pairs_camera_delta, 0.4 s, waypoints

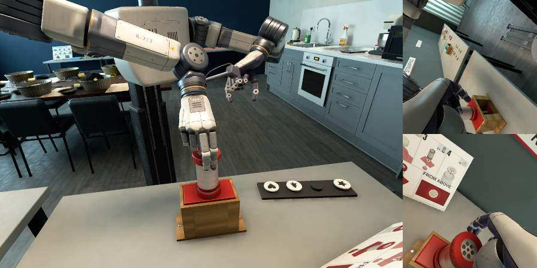R 13 47 499, 7 89 45, 12 44 -89, 74, tips 15 2 124, 23 91 126, 7 91 125, -10 43 58, -22 41 53. L 129 -115 664, 6 100 1, 100 -6 0, 39, tips 15 -10 124, 15 -84 125, 6 -44 74, -10 -40 66, -22 -39 60. Base. Camera 509, -6 -89 -46

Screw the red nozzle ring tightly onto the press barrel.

R: position x=-1 y=+0 z=+0 rotation rx=-2.5 ry=-38.2 rz=-19.3 grip=+1 thumb thumb_x=+0 thumb_y=-1 thumb_z=+0 index index_x=+1 index_y=+0 index_z=-1 middle middle_x=+0 middle_y=+2 middle_z=+0 ring ring_x=+0 ring_y=-2 ring_z=+6 little little_x=+1 little_y=-2 little_z=+5 | L: position x=-1 y=+0 z=+0 thumb thumb_x=+0 thumb_y=+1 thumb_z=+0 index index_x=+0 index_y=+0 index_z=+0 middle middle_x=+0 middle_y=+0 middle_z=+0 ring ring_x=+0 ring_y=+1 ring_z=+0 little little_x=+1 little_y=+0 little_z=-1 | base forward=+0 left=+0 turn_left=+0.0
